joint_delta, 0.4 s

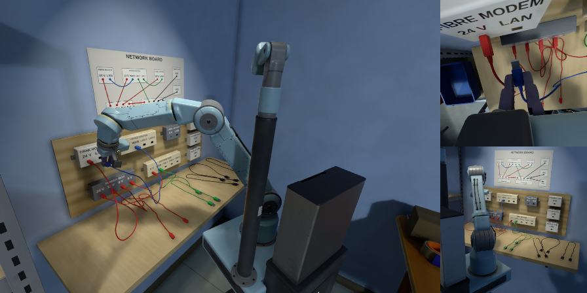R joints -66 30 -10 73 -29 66 22, 417 517 1138, 39 17 -90, 39 -92 0, 15. Torso joints 505. Base. Camera -395 556 1496, 76 -54 -36, -56 -83 6

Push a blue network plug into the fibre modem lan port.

R515536499439501526486485 B500500500
